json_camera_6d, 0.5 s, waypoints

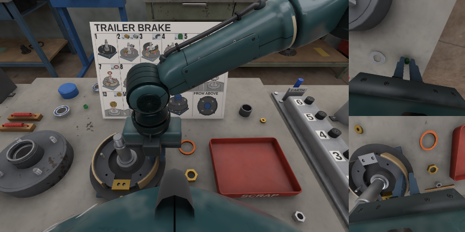R -42 97 414, 0 67 74, 100 0 0, 12. L -513 230 372, 1 66 75, 0 75 -66, 15. Base. Camera 452, 0 -66 -75
{"right": {"position": [-0.042, 0.097, 0.414], "rotation": [0.003, -0.745, 0.667, 1.000, 0.004, 0.000], "gripper": 0.012}, "left": {"position": [-0.513, 0.230, 0.372], "rotation": [1.000, -0.004, -0.008, -0.002, 0.751, -0.660], "gripper": 0.015}, "base": [0.000, 0.000, 0.000]}

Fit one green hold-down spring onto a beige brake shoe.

{"right": {"position": [-0.031, 0.078, 0.398], "rotation": [-0.024, -0.744, 0.668, 1.000, -0.018, 0.016], "gripper": 0.013}, "left": {"position": [-0.499, 0.205, 0.355], "rotation": [1.000, -0.004, -0.008, -0.003, 0.751, -0.660], "gripper": 0.011}, "base": [0.000, 0.000, 0.000]}
